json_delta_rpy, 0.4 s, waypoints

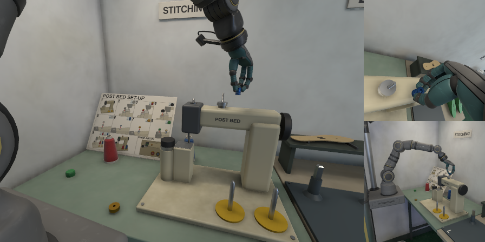R 540 -214 336, 0 0 -100, 78 -63 0, 9, tips 12 26 104, 20 47 106, 5 48 105. Base. Camera 27 -222 367, 91 32 -27, 34 -94 2

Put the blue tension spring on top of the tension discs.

{"arm": {"position": {"x": 3.4, "y": -0.6, "z": -1.9}, "rotation": {"roll": 0.0, "pitch": 0.2, "yaw": 0.0}, "grip": 0.00, "thumb": {"thumb_x": 1.0, "thumb_y": 5.6, "thumb_z": -0.7}, "index": {"index_x": -0.3, "index_y": -2.2, "index_z": -0.7}, "middle": {"middle_x": -0.3, "middle_y": -3.1, "middle_z": -1.2}}, "base": {"forward": -6.3, "left": 0.1, "turn_left": 0.0}}
